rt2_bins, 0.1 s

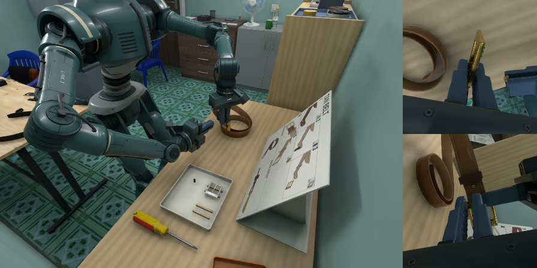R 444 -77 118, 32 95 -5, 8 3 100, 8. L 486 -34 120, 0 2 -100, -68 -74 -1, 8. Base. Camera 650 -655 568, -30 72 -63, 92 38 -1

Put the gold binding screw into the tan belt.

0 130 133 128 130 124 131 239 128 128 128 128 128 128 254 128 128 128
